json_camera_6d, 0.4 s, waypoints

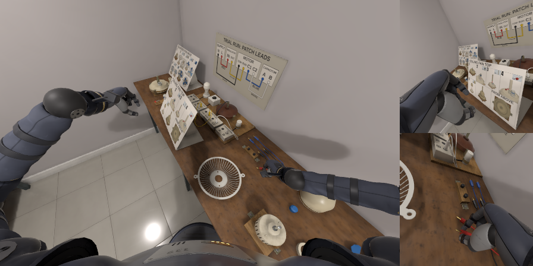R 342 212 701, -3 64 77, 13 -76 64, 0, tips 15 37 124, 18 58 127, 7 44 63, -10 42 56, -22 42 51. L -250 -97 526, 26 36 90, 0 93 -37, 14, tips 14 -26 124, 15 -68 125, 7 -44 74, -10 -40 66, -21 -39 60. Base. Head 0 50. Camera 714, 0 -64 -77
{"right": {"position": [0.342, 0.212, 0.701], "rotation": [-0.991, -0.120, 0.061, 0.131, -0.757, 0.640], "gripper": 0.000, "thumb": [0.015, 0.037, 0.124], "index": [0.018, 0.058, 0.127], "middle": [0.007, 0.044, 0.063], "ring": [-0.010, 0.042, 0.056], "little": [-0.022, 0.042, 0.051]}, "left": {"position": [-0.250, -0.097, 0.526], "rotation": [0.966, -0.097, -0.241, 0.000, 0.927, -0.374], "gripper": 0.014, "thumb": [0.014, -0.026, 0.124], "index": [0.015, -0.068, 0.125], "middle": [0.007, -0.044, 0.074], "ring": [-0.010, -0.040, 0.066], "little": [-0.021, -0.039, 0.060]}, "base": [0.000, 0.000, 0.000], "head": [0.001, 0.871]}

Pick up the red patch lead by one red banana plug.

{"right": {"position": [0.342, 0.181, 0.664], "rotation": [-0.991, -0.120, 0.061, 0.131, -0.755, 0.643], "gripper": 0.000, "thumb": [0.019, 0.055, 0.117], "index": [0.019, 0.038, 0.119], "middle": [0.007, 0.044, 0.063], "ring": [-0.010, 0.043, 0.056], "little": [-0.022, 0.042, 0.051]}, "left": {"position": [-0.250, -0.097, 0.526], "rotation": [0.966, -0.097, -0.241, 0.000, 0.928, -0.374], "gripper": 0.014, "thumb": [0.014, -0.026, 0.123], "index": [0.015, -0.067, 0.125], "middle": [0.006, -0.044, 0.074], "ring": [-0.010, -0.041, 0.066], "little": [-0.021, -0.039, 0.060]}, "base": [0.000, 0.000, 0.000], "head": [0.001, 0.870]}
